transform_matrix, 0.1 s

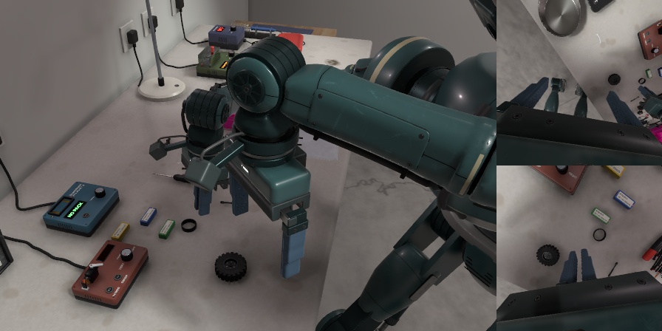R 445 -301 97, 11 0 -99, -1 -100 0, 9. L 480 -8 288, 0 0 -100, 0 -100 0, 110. Camera 691 344 684, -39 -71 -58, -88 48 -1
right matrix: 0.994 -0.006 0.113 0.445 -0.006 -1.000 -0.004 -0.301 0.113 0.003 -0.994 0.097; gripper: 0.009
left matrix: 1.000 0.000 0.000 0.480 0.000 -1.000 0.000 -0.008 0.000 0.000 -1.000 0.288; gripper: 0.110

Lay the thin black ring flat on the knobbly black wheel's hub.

right matrix: 0.999 -0.001 0.039 0.452 -0.001 -1.000 -0.001 -0.343 0.039 0.001 -0.999 0.084; gripper: 0.045
left matrix: 1.000 0.000 0.000 0.481 0.000 -1.000 0.000 -0.008 0.000 0.000 -1.000 0.288
